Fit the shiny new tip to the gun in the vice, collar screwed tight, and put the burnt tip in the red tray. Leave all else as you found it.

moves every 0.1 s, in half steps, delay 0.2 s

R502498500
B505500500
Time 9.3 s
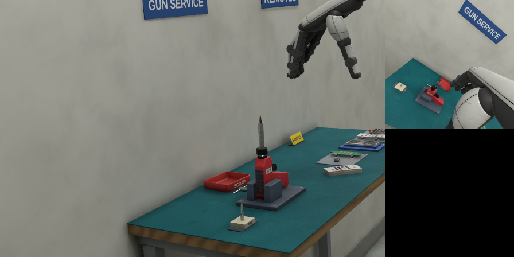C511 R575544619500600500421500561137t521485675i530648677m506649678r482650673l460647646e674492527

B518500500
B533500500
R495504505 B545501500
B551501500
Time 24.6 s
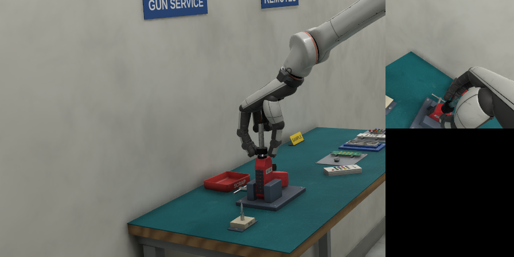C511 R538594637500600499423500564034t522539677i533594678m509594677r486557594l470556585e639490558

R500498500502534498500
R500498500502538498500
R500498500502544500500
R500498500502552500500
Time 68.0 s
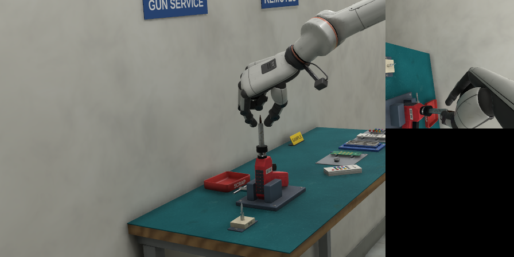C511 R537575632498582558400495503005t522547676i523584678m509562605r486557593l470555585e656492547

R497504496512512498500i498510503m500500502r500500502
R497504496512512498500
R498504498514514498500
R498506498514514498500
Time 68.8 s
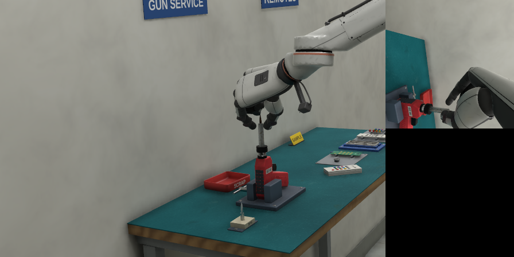C511 R536577631512570571403494523005t521548676i522585678m509562605r486557594l470556585e652491553

R501514504506508499500
R503514506504504499500
R503514508504502499500
R503510506
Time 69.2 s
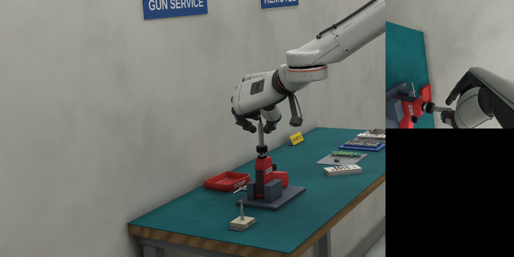C511 R536580632518565574405493530005t521548676i522585678m509562605r486557594l470556585e647491555

R503510506
R503508506
R503508506500502500500
R503506504
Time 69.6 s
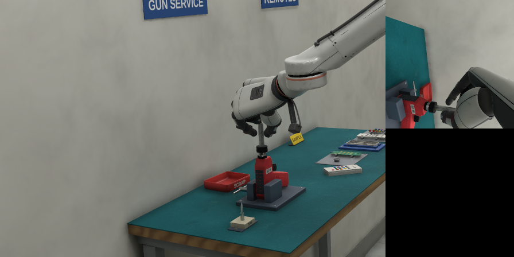C511 R537583634518564574405493530005t521548676i522585678m509562605r486557594l470556585e645490555

R503506504
R503506504
R503506504
R503504504
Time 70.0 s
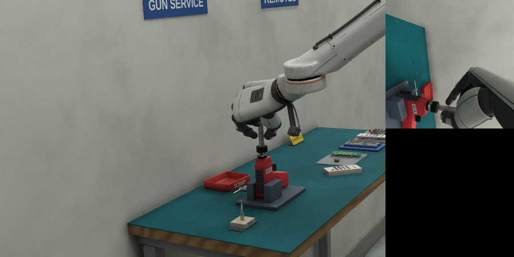C511 R537584635519564574405493531005t521548676i522585678m509562605r486557594l470556585e643490556

hold
R502500502
hold
hold
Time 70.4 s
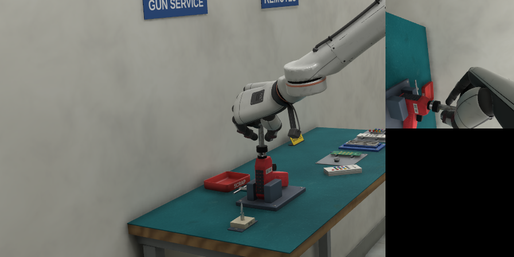C511 R537585635519564574405492531005t521548676i522585678m509562605r486557594l470556585e643490556

hold
Rt500505500i500494500
hold
Rt500505500i501494500
Rt501502500i501497499
Rt501506498i501493497m500500498r500500498l500500498
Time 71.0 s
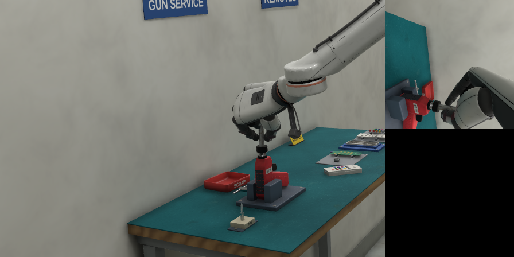C511 R537585635519564574405492531000t521550677i522582679m509562605r486557594l470556585e643490556

Rt501510497i502489496m500499495r500500496l501500496
R502498500t501511496i502488496r500500496
R502492500t501511496m500500495r500500496l501501496
R502490500m500500495r500500496l501501496
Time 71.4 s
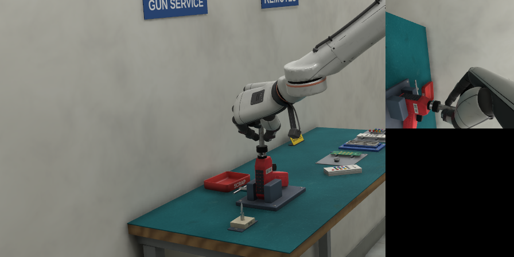C511 R537585635519564574405493531000t521551677i523581678m509561601r486557590l470556581e643490556

R502490500r500500496
R502492500m500500496r500501496l500501497
Rm500500496r500501496l500501497
R502496502
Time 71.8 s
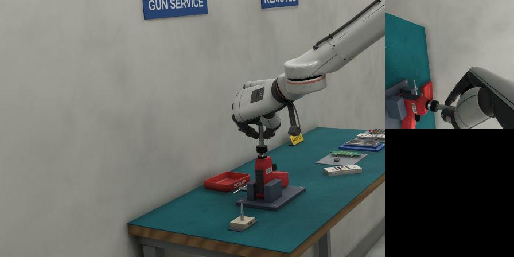C511 R537583635519564574405492531000t521551676i523581678m509562596r486557585l470557577e644490555

R502494502m500500496r499501496l500501497
R502484500
R502466500m500501497r499502498l500501498
R502452500
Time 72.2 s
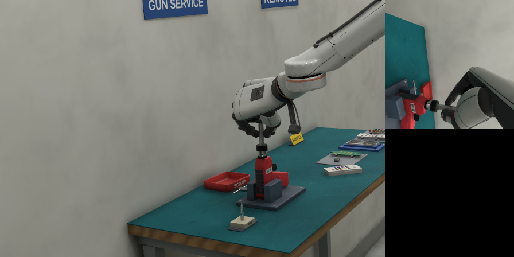C511 R537582635519564574405492531000t521551676i523581678m509562592r486558581l469558574e645490555

R502448500m500502498r500502499l500501499
R500446500
R500446500
R502446500
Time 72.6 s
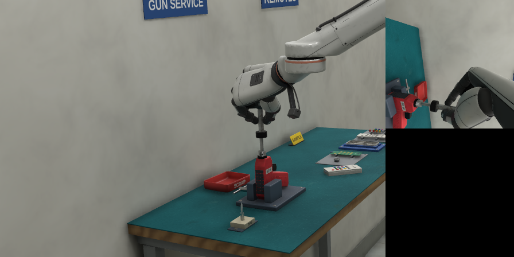C511 R537571635519564574405492531000t521551676i523581678m509564590r486560580l469559573e650491554

R502446502
R500444502
R498438500
R485468494
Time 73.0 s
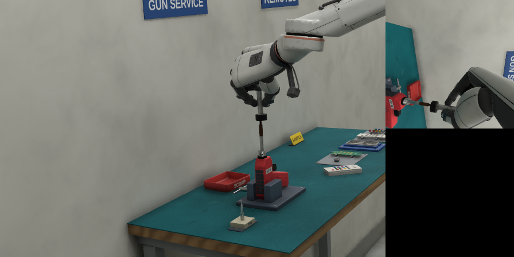C511 R537559635519564574405492531000t521551676i523581678m509564589r486560580l469560572e654491553

R464524485500504500500
R447568481502506498500
R443584480502504498500
R445588479500504500500
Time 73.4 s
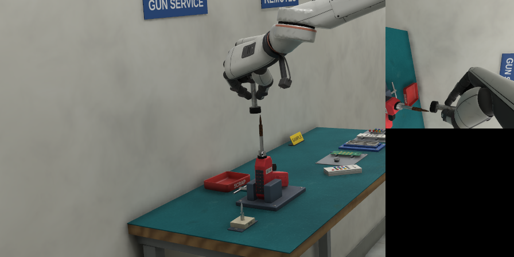C511 R530562632521564574406493533000t521551676i523581678m509564589r486560580l469560572e646490555

R447588479500504502500
R446588477
R446586477500502502500
R447584479500504500500
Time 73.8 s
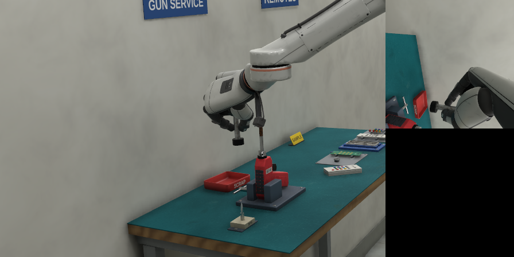C511 R519579628524564573407493536000t521551676i523581678m509564589r486560580l469560572e631491558

R447588479500504500500
R447586479t502511497r499501499
R449582479500502502500
R455572482
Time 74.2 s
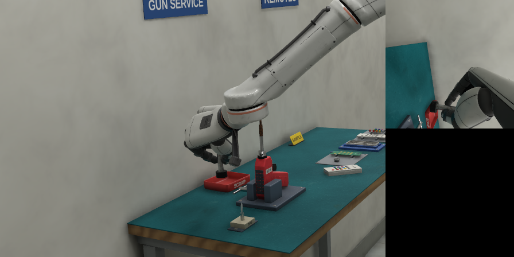C511 R505600623527564572408494539000t521551676i523581678m509564589r486560580l469560572e605498560

R466556487500502502500
R481534491
R494512497
hold
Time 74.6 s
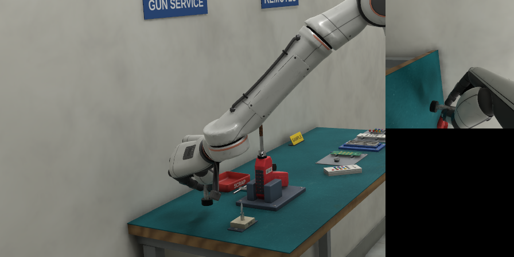C511 R498613619528564572409493542000t522551676i523581678m509564589r485561579l469560572e593504559

hold
hold
R502508500
R502520500498500500500
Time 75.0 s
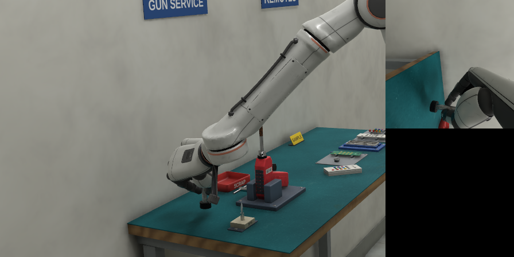C511 R497614619528564572409493541000t522551676i523581678m509564589r485561579l469560572e591505559

R502524502
R502516502
R504510499
R504510499
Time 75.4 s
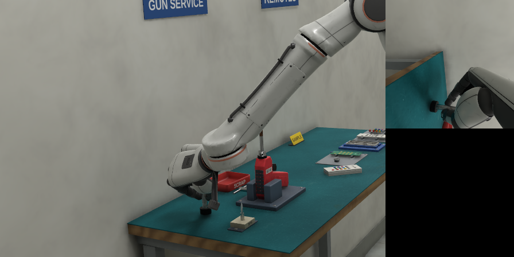C511 R497618619528564571409493541000t522551676i523581678m509564589r485561579l469560572e589507559

R502510502
R502508502
hold
hold
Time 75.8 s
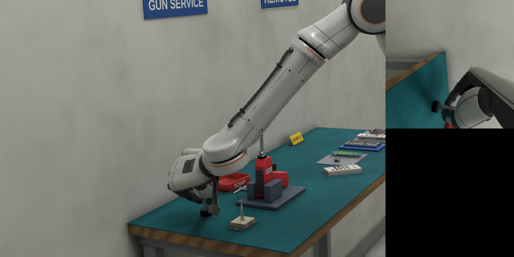C511 R497621619528564571409493541000t522551676i523581678m509564589r485561579l469560572e587508559

R502498500
hold
Rt502509498i501492498
R502498500500498500500t500503499i500497499
Rt500499500i500501500
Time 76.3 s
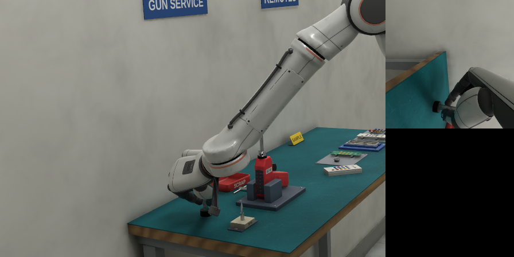C511 R497621619528564571409493541000t522551676i523581678m509564589r485561579l469560572e587508559

Rt500498500i500501500
Rt500498500i500502500
Rt500498500i500502500
R502496500
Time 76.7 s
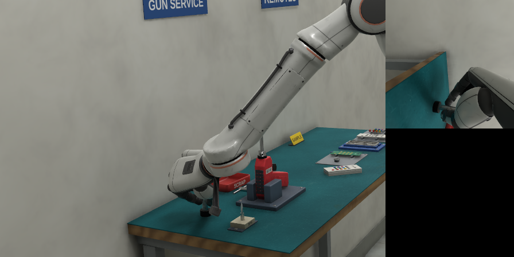C511 R497621619527564572409493541004t522549676i523582678m509564589r485561579l469560572e588508559

R501488492i499502500m500499502r500499502l500499502
R496480482i499502500m500501505l500500504
R493470481m500499507r500497509l500498505
R496462482500502500500m500496508r500498506l502497508
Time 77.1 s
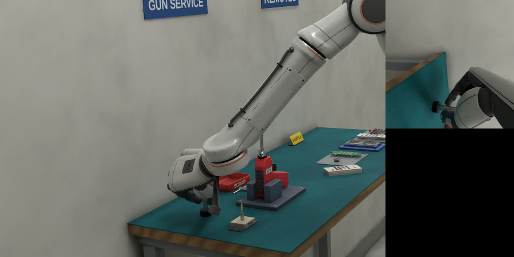C511 R497619617527564572409493541006t521547676i523585678m509564591r485560581l468559574e588507558

R498458486m499498509l501498505
R497460490m499501505r500500503l501500504
R499474494m499502505r500500503l500500502
Rl501500502
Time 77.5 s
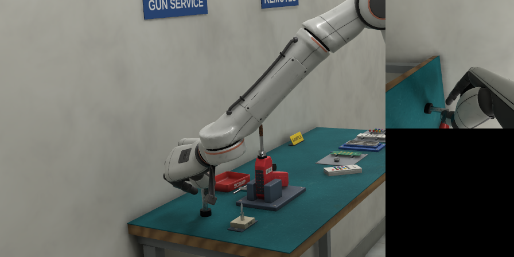C511 R495612614527564571409493541005t521547676i522586678m509561601r486558587l469556581e591505557

Rr500500503
Rm500499502r500500503l501499502
R506496501r500500503
R521480509496496503500
R539460517493494505500r500500501
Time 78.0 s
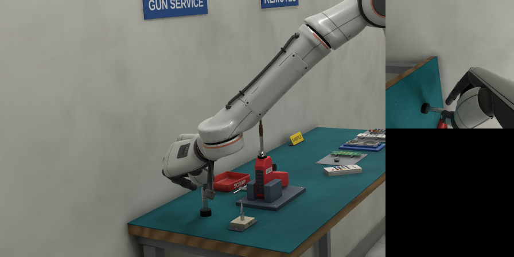C511 R495610614528564571409493541005t521547676i522586678m509562605r486557592l470556584e592504557

R558442526489492506500
R569434531485490506500
R575428534483490506500
R573430534485492506500
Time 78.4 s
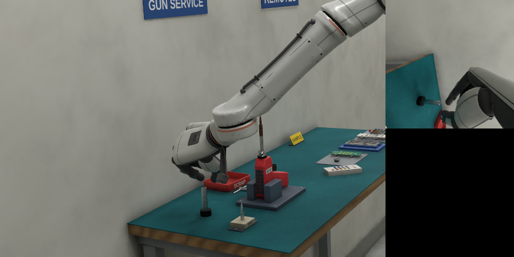C511 R504601618522569569407493537005t522547676i522586678m509562605r486557593l470556585e611495559

R574426536485492506500
R573428534483490506500
R569434531484492504500
R563440530486494504500
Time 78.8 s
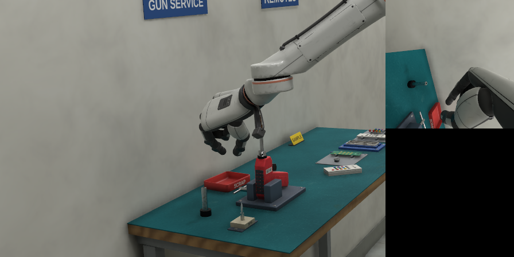C511 R519586625512578561405492530005t522547676i522586678m509562605r486557593l470556585e638490557

R557450531486494502500
R553462531488494502500
R544476528490494501500
R529498522492496501500
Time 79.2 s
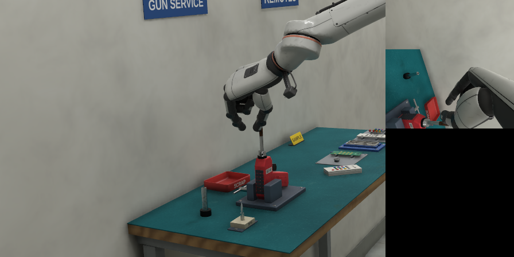C511 R532574631506584554403491524005t521547676i522586678m509562605r486557593l470556585e652491551

R516518516
R506528511
R503522508
R503512506
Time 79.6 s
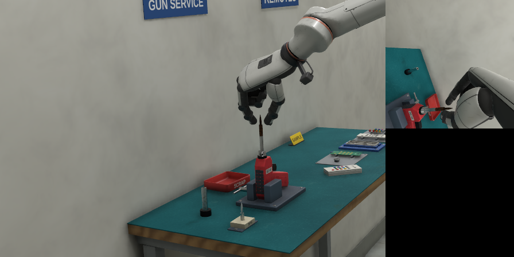C511 R537575635504587550403491522005t522547676i522586678m509562605r486557593l470556585e653491549

R502504502
hold
hold
R500498500t500503500i500496500
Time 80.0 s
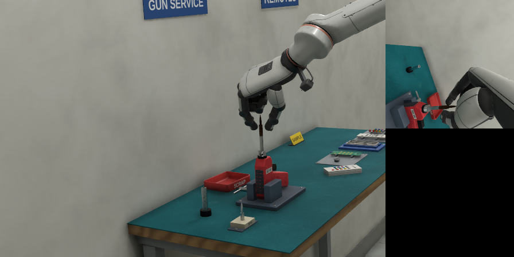C511 R538578636504587550403492522005t522547676i522586678m509562605r486557593l470556585e652491549

R498496498500498500500t500504500i501494500
Rt500504500i501494500
Rt500504500i501494500
Rt499504500i500494500
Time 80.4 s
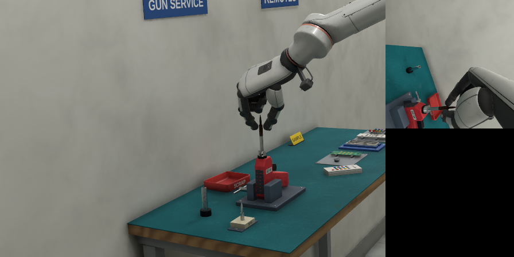C511 R537577636504586550403492522000t522551676i523581679m509562605r486557593l470556585e652491549

Rt500501500i500498499
Rt500504499i500495498m500500498r500500498l500500498
Rm500499495r500500496l501500496
Rt501506498i501494498r500500496
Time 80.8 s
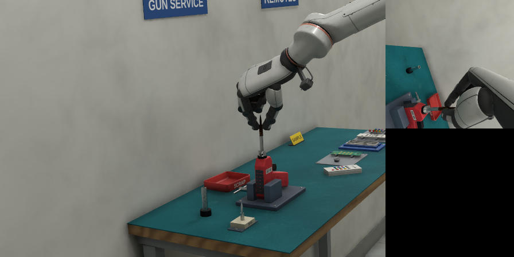C511 R537577636504586550403492522000t521551677i523579679m509562605r486557593l470556584e652491549

R502498502m500500495r500500496l501501496
R502488502m500500496r500501496
R502478500l500501497
R500472500m500501497r500501497l500501498
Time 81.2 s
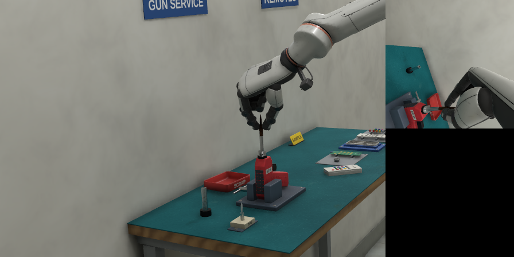C511 R537576636504586550403492521000t521552676i523578678m509561599r486557588l470556579e652491549

R500470500
R502470500
R500470502500502502500
R494470515499510504500
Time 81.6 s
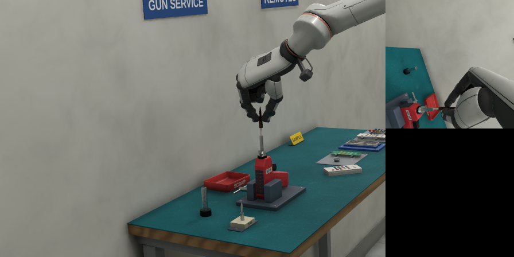C511 R537570636504586550403492521000t521552676i523578678m509563596r486558585l469557577e654492548

R488478530497520506500
R482506543495528509500
R479534549495534511500
R475548556498538512500
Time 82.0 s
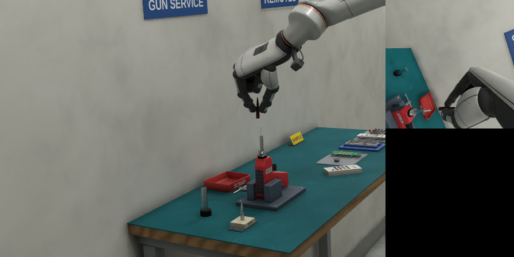C511 R535566640505588548406489531000t521552676i523578678m509563596r486558585l469557577e652491549

R475550556500538514500
R476552558500538516500
R472556562502542516500
R473558564504544516500
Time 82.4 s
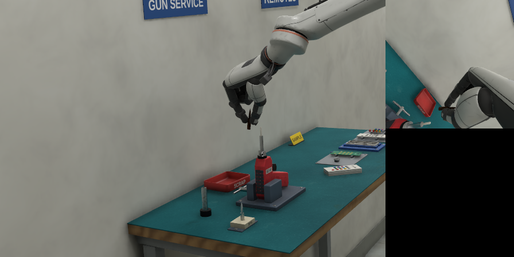C511 R529578653510591541422481560000t521552676i523578678m509563596r486558585l469557577e635491560

R471558565506544517500
R471558565508544517500
R471562567508544517500
R469564567510544517500
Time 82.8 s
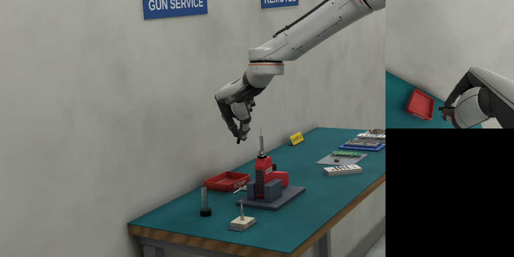C511 R523591668513591539449472582000t521552676i523578678m509563596r486558585l469557577e616495571

R471562567512544514500
R472556558512540513500
R478546547512532511500
R486532532509522507500
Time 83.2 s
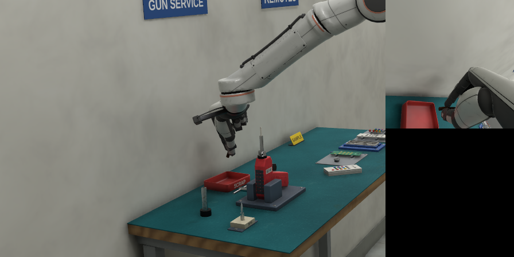C511 R516604682515591539481464591000t521552676i523578678m509563596r486558585l469557577e596506582

R496514515
hold
R502498500502500500500
R502500498
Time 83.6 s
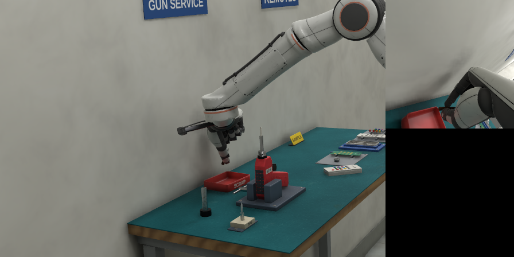C511 R514608686517590541491460591000t521552676i523578678m509563596r486558585l469557577e590512585

hold
R502504500
R502520502
R505534503
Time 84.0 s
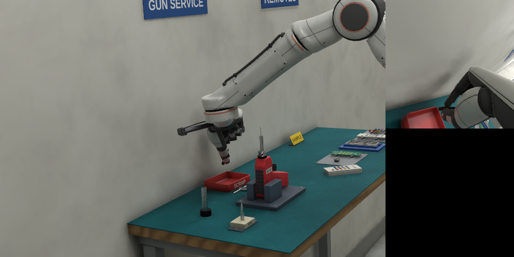C511 R515609686517590541491460591000t521552676i523578678m509563596r486558585l469557577e590512585

R506540503
R506536503
R504532501
R504528501
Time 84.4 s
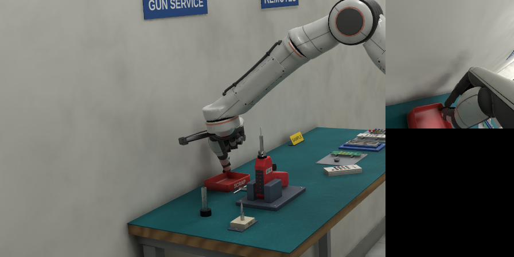C511 R515617687517590541491460591000t521552676i523578678m509563596r486558585l469557577e587515587

R502520500
R502514500
hold
hold
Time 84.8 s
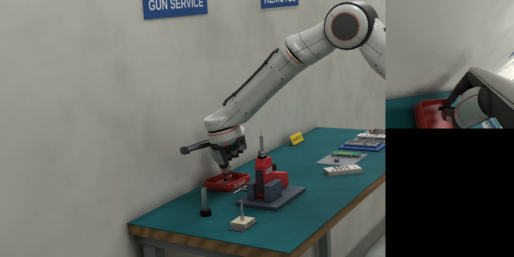C511 R515622687517590541491460591000t521552676i523578678m509563596r486558585l469557577e586517588

Ri501496499
Rt500502500i500498500
Rt500499500i500501500
R502496500
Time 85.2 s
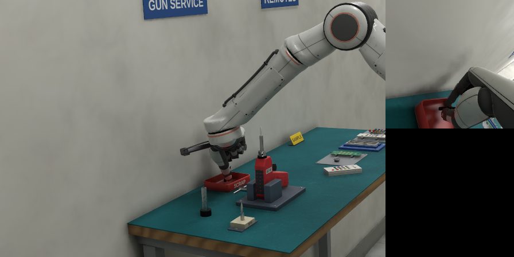C511 R515622687517590541491460591000t521552676i523578679m509563596r486558585l469557577e585517588

R502484500t500498500i500502500
R502470500t500498500i499503500
R502458500t500495500i499505500m500500501r500500501
R503454495i499506500m500500503r500500503l500499502
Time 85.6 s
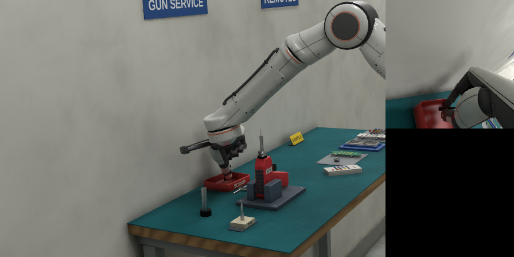C511 R515620687517590541491460591000t521550677i523579679m509562596r486558585l469557577e586517588

R503448477498494498500t500499500m500500503r500499506l500500504
R504448455496486499500m500500503r500499506
R506456426494476497500m500500503r500499504l500500502
R509470404491470493500m500500503r500500503l500500502
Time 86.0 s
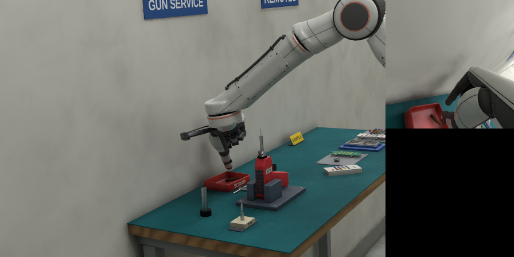C511 R515610684516590541488461591006t521547677i522585678m509563599r486557589l469557580e590512585

R508476396489466491500m500500503
R508478396489466491500m500500503l501500502
R508478396489466491500l501499501
R506480396489466491500m500499502
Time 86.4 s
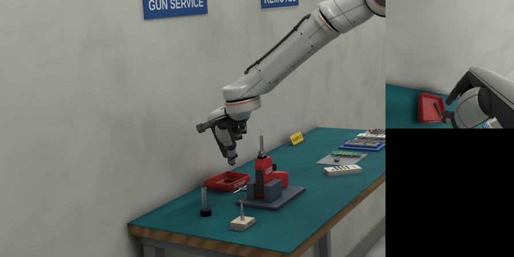C511 R517603660511592539462468587006t521548677i522586679m509563603r486557593l469557583e607498572

R506478394491466491500l500499501
R508478394490466489500
R508478394490466489500
R508478394492464487500
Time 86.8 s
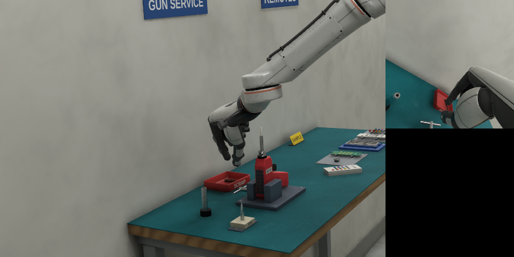C511 R518599637507593536439475575005t521548677i522586679m509562605r486557593l469556584e621493563

R506480394492464487500
R506484394492466487500
R506498396494466489500
R505520402494468489500
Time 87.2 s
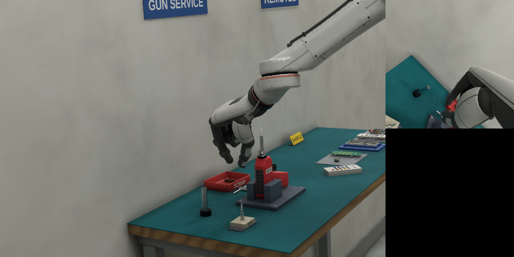C511 R519595614507593535419484557005t521548677i522586679m509562605r486557593l469556584e635491558

R504556427495476491500
R502584453495484493500
R501584480495492497500
R501562494
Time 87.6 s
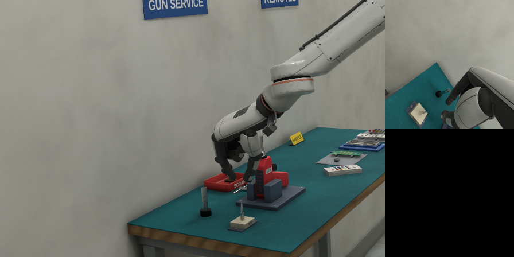C511 R520605597506593535409491541005t521548677i522586679m509562605r486557593l469556584e635491557

R502532500
hold
hold
hold
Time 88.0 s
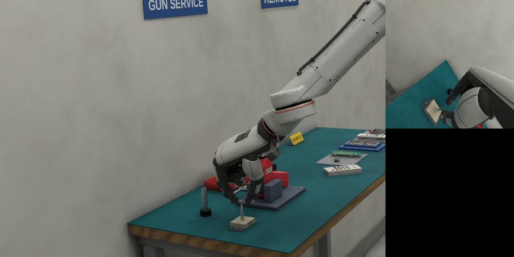C511 R520613596506594534409492540005t521548677i522586679m509562605r486557593l469556584e629491558

hold
hold
R500500502
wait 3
R502512502
